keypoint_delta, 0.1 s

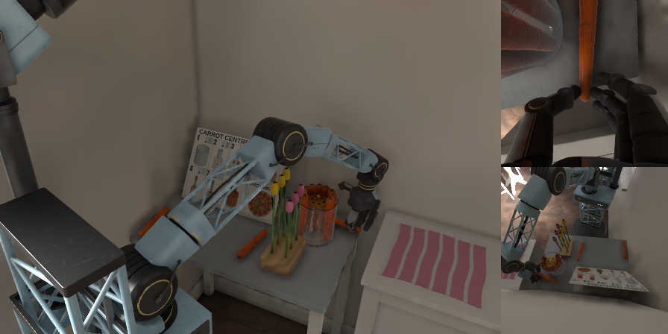R 412 1024 1299, -5 100 5, 69 0 72, 14, tips 0 -18 176, 30 28 178, 0 19 177, -30 28 178. Base. Camera 1806, 1 51 86, 100 -2 0

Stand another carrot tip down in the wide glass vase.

R491496474507499509492500485t500505498i500500500m500493498r500500500 B500500500
